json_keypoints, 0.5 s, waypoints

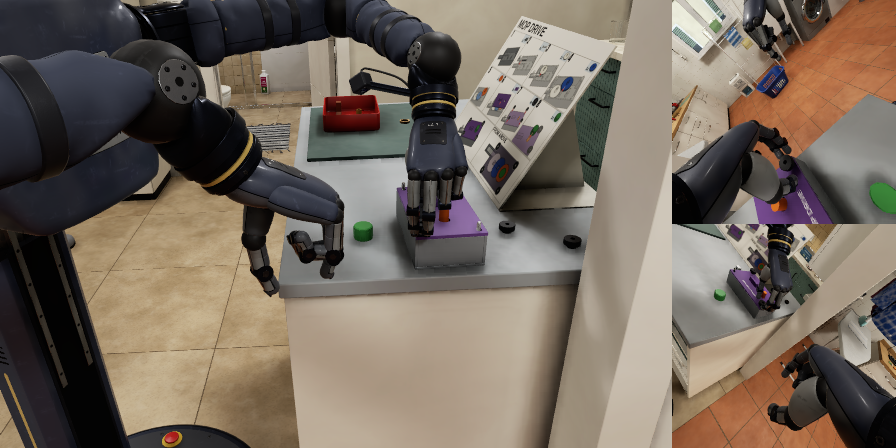R 451 -106 1006, 0 0 -100, 69 72 0, 27, tips 15 17 124, 15 75 125, 6 43 74, -10 41 66, -21 39 59. L 513 151 952, 0 1 -100, -24 97 1, 31, tips 15 -24 124, 24 -70 125, 6 -70 125, -10 -40 60, -22 -40 54. Base. Camera 656 -509 1286, -34 83 -45, 93 36 -4
{"right": {"points": [450.5, -105.6, 1126.1, 434.6, -122.7, 1006.1, 467.0, -89.0, 1006.1], "thumb": [15.3, 17.5, 124.4], "index": [15.2, 75.4, 125.2], "middle": [6.5, 43.1, 73.7], "ring": [-9.8, 40.6, 65.6], "little": [-21.5, 39.3, 59.4]}, "left": {"points": [513.3, 149.6, 1072.1, 507.3, 175.5, 952.4, 519.6, 126.3, 951.9], "thumb": [14.7, -24.2, 124.0], "index": [23.9, -69.7, 125.0], "middle": [6.5, -70.2, 125.4], "ring": [-10.0, -40.5, 60.5], "little": [-22.0, -40.4, 53.9]}, "base": [0.0, 0.0, 0.000]}

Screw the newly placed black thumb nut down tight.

{"right": {"points": [451.2, -106.6, 1125.9, 435.3, -123.5, 1005.9, 467.6, -89.9, 1005.9], "thumb": [15.2, 17.6, 124.4], "index": [15.2, 75.2, 125.2], "middle": [6.5, 43.4, 73.5], "little": [-21.1, 38.5, 58.9]}, "left": {"points": [512.9, 147.5, 1071.2, 491.8, 162.5, 951.3, 533.6, 133.7, 951.1], "thumb": [14.8, -23.8, 124.0], "index": [23.9, -70.0, 124.9], "middle": [6.5, -70.7, 125.5], "ring": [-9.9, -40.6, 65.1], "little": [-21.3, -39.2, 59.3]}, "base": [-0.1, -0.1, 0.000]}
